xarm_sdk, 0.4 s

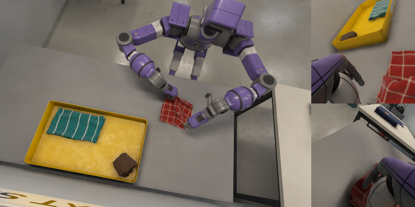R 437 -127 830, 0 0 -100, -3 100 0, 31, tips 15 15 124, 15 78 125, 6 43 73, -10 40 65. L 610 15 891, 0 0 -100, -67 75 0, 27, tips 15 -18 125, 15 -77 125, 6 -43 74, -10 -40 66. Base. Camera 939 -240 1882, -38 4 -93, -20 97 12
right.set_servo_cartesian([437.1, -127.1, 830.5, -180.0, 0.1, -178.4])
right.set_gripper_position(272)
right.move_thumb(15.0, 14.8, 124.2)
right.move_index(15.2, 77.7, 125.4)
right.move_middle(6.2, 43.2, 73.4)
right.move_ring(-9.8, 39.9, 65.2)
left.set_servo_cartesian([609.5, 14.6, 890.6, 180.0, 0.1, -138.2])
left.set_gripper_position(238)
left.move_thumb(15.1, -17.9, 124.5)
left.move_index(15.1, -76.6, 125.4)
left.move_middle(6.5, -43.1, 74.0)
left.move_ring(-9.8, -40.3, 65.9)
base.move(0.0, 0.0, 0.0)

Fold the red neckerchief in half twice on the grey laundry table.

right.set_servo_cartesian([437.8, -126.7, 841.1, -180.0, 0.1, -179.7])
right.set_gripper_position(268)
right.move_thumb(15.0, 15.1, 124.0)
right.move_index(15.1, 78.6, 125.3)
right.move_middle(6.2, 43.5, 74.4)
right.move_ring(-9.7, 40.2, 66.0)
left.set_servo_cartesian([609.2, 25.3, 895.7, 179.9, 0.1, -137.7])
left.set_gripper_position(242)
left.move_thumb(15.2, -17.3, 124.5)
left.move_index(15.2, -77.0, 125.5)
left.move_middle(6.5, -43.1, 74.1)
left.move_ring(-9.8, -40.2, 66.5)
base.move(0.0, -0.2, 0.0)
